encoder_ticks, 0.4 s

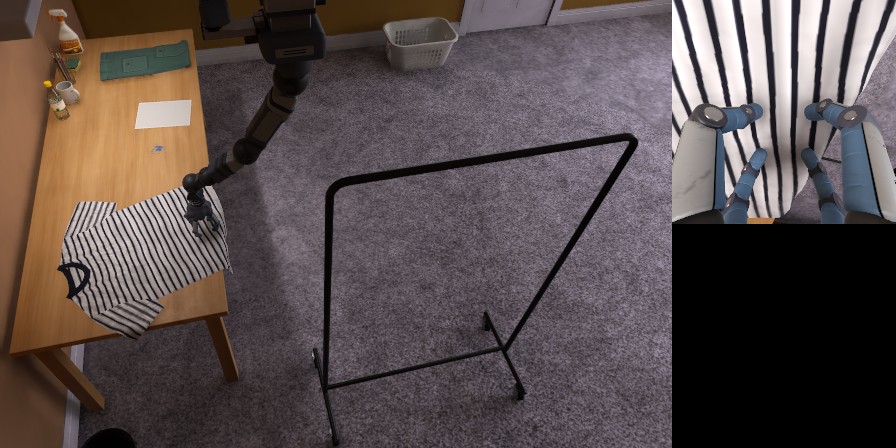R joints 13 23 38 0 -60 -165, 370 -87 19, 0 0 -100, -88 47 0, 70, tips 0 -43 146, 42 0 146, 0 42 146, -42 0 146. Torso joints 577. Base. Camera 203 1305 1649, -17 -61 -77, -97 24 2
2199,2310,2476,2047,1360,170,70,0,-43,146,42,0,146,0,42,146,-42,0,146,577,0,0,2048

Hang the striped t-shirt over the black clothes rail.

2199,2340,2398,2047,1408,170,67,0,-40,147,40,0,147,0,40,147,-40,0,147,577,0,0,2048
